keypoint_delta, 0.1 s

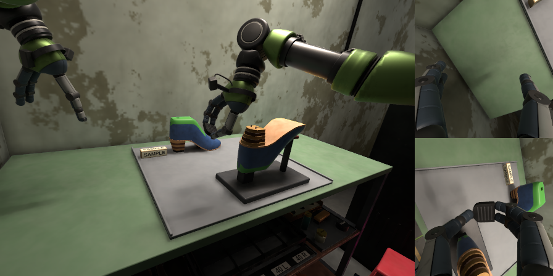R 27 145 515, -45 84 31, -26 -46 85, 36, tips 0 -28 145, 12 26 146, -12 26 146. L -365 115 469, -15 97 20, 98 18 -13, 126, tips 0 75 145, 12 -74 147, -12 -74 147. Base. Camera 342, 3 33 94, 100 -9 0

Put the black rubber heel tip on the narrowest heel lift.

R520482496487490509523516492t500506499i500494499m500495499 L500500500 B500500500
